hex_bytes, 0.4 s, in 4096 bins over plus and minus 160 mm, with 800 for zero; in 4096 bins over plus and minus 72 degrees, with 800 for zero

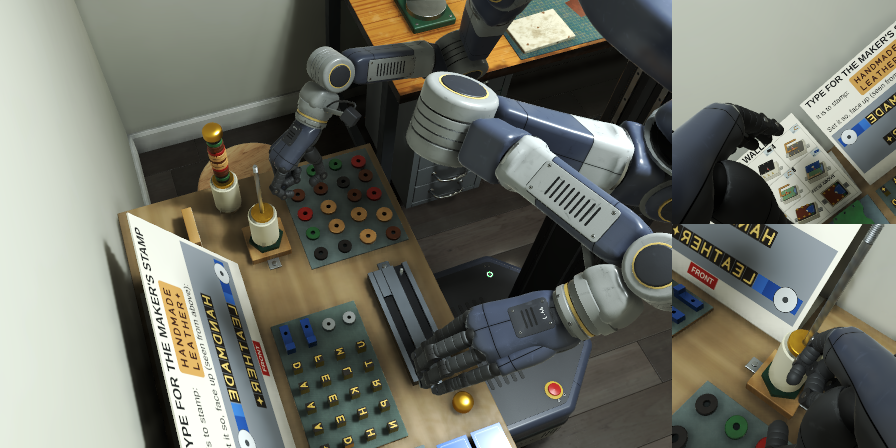R -62 1085 753, 16 95 -28, -84 -1 -54, 20, tips 16 22 106, 17 71 107, 6 43 74, -10 40 66, -21 39 59. L 153 761 301, -25 97 -5, 95 26 18, 96, tips 15 12 123, 21 -106 124, 4 -106 125, -13 -107 122, -28 -104 102. Base. Camera 2022, 0 85 53, 100 0 0

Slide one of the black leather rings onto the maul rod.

93972AA988847DF655C7C800800800800800800800800800800800800800800800800800800800800800000800800800800800800800800800800800800800800800800800800
